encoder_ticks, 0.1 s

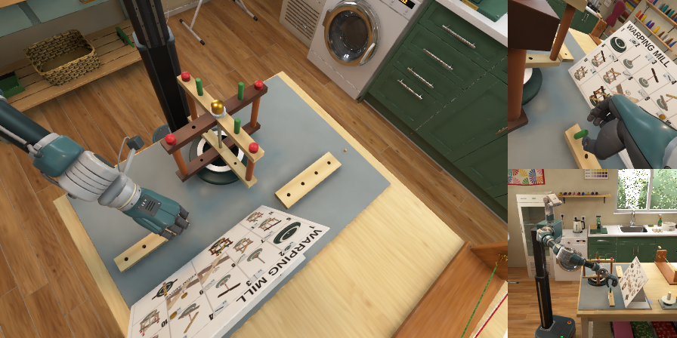R joints 78 38 -111 73 104 -23 -20, 636 -128 100, 1 2 -100, 71 71 2, 29, tips 14 25 124, 21 69 126, 4 69 125, -12 69 122, -28 71 109. Torso joints 896. Base. Camera 833 -50 726, -35 24 -91, 40 91 9
2940,2485,783,2875,3230,1786,1818,29,14,25,124,21,69,126,4,69,125,-12,69,122,-28,71,109,896,0,0,2048

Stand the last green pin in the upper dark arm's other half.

2931,2478,781,2866,3221,1793,1820,29,14,26,124,21,69,126,4,69,125,-12,69,122,-28,71,109,896,0,0,2048
